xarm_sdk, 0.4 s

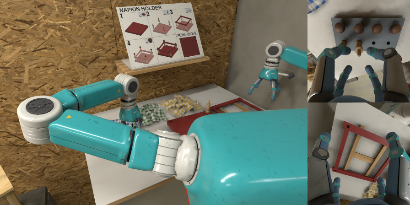R 537 -268 160, 0 1 -100, -1 100 1, 126, tips 0 -73 123, 72 0 123, 0 72 123, -72 0 123. L 317 389 122, 0 0 -100, 69 -72 0, 46, tips 0 29 123, 30 0 123, 0 -30 123, -29 0 123. Base. Camera -308 307 603, 87 -2 -49, -4 -100 -4
right.set_servo_cartesian([536.8, -268.4, 159.6, 179.7, -0.2, -179.6])
right.set_gripper_position(850)
right.move_thumb(0.0, -72.6, 123.2)
right.move_index(72.4, 0.0, 123.3)
right.move_middle(0.0, 72.4, 123.3)
right.move_ring(-72.4, 0.0, 123.3)
left.set_servo_cartesian([317.4, 388.6, 121.6, -179.8, 0.1, 43.8])
left.set_gripper_position(308)
left.move_thumb(0.0, 29.5, 123.1)
left.move_index(29.9, 0.0, 123.2)
left.move_middle(0.0, -29.6, 123.1)
left.move_ring(-29.0, 0.0, 123.0)
base.move(0.0, 0.0, 0.0)

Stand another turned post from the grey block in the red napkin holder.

right.set_servo_cartesian([536.9, -268.4, 159.6, 179.7, -0.3, -179.6])
right.move_thumb(0.0, -72.5, 123.2)
left.set_servo_cartesian([317.7, 387.9, 97.3, -179.8, 0.3, 44.0])
left.set_gripper_position(309)
left.move_thumb(0.0, 29.4, 122.7)
left.move_index(29.8, 0.0, 123.3)
left.move_middle(0.0, -30.2, 123.4)
left.move_ring(-30.0, 0.0, 122.7)
base.move(-0.1, 0.0, 0.0)
